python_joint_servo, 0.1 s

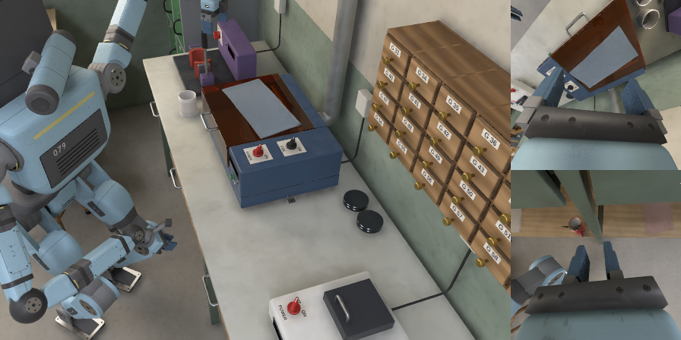R joints 41 28 -87 108 -164 45 39, 446 23 757, 41 58 -70, 82 -58 0, 26. L joints 14 125 10 102 130 -104 16, 385 534 1401, 0 0 -100, 0 100 0, 94. Torso joints 307. Camera 1220 -836 2205, -32 65 -69, 90 45 1
right.servo_j([0.719, 0.495, -1.527, 1.880, -2.860, 0.780, 0.679])
right.gripper.move(0.026)
left.servo_j([0.243, 2.186, 0.167, 1.787, 2.273, -1.813, 0.280])
left.gripper.move(0.094)
torso.move(0.307)

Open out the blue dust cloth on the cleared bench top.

right.servo_j([0.729, 0.498, -1.521, 1.900, -2.847, 0.798, 0.677])
left.servo_j([0.235, 2.180, 0.174, 1.788, 2.261, -1.806, 0.258])
